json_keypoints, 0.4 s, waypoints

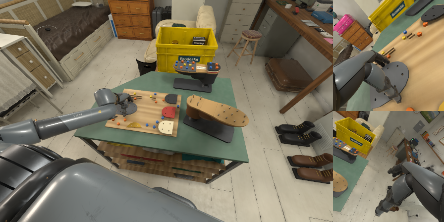R 505 -336 1282, 0 0 -100, 100 0 0, 96, tips 17 -13 122, 29 106 123, 6 107 125, -18 107 121. L 493 424 763, 2 0 -100, -98 -21 -2, 95, tips 18 9 123, 29 -102 125, 6 -103 124, -17 -97 121. Base. Head 21 53. Camera 119 26 1365, 57 22 -79, 36 -93 0
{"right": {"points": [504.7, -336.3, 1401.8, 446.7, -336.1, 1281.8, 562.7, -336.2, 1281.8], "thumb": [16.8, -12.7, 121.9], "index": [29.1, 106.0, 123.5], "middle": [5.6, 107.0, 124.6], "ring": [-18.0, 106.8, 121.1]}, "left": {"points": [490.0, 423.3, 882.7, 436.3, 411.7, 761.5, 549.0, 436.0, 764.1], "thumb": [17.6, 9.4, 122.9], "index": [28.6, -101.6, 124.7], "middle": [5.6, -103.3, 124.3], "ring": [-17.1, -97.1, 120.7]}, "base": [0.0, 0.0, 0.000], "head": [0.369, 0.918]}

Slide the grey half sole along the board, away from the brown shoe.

{"right": {"points": [505.4, -335.2, 1401.9, 447.3, -335.2, 1281.9, 563.3, -335.3, 1281.8]}, "left": {"points": [479.7, 461.8, 879.8, 433.3, 451.9, 758.9, 530.4, 473.2, 760.8], "thumb": [17.4, 2.2, 125.0], "index": [28.6, -98.5, 125.9], "middle": [5.6, -100.6, 125.1], "ring": [-17.5, -96.9, 120.8]}}
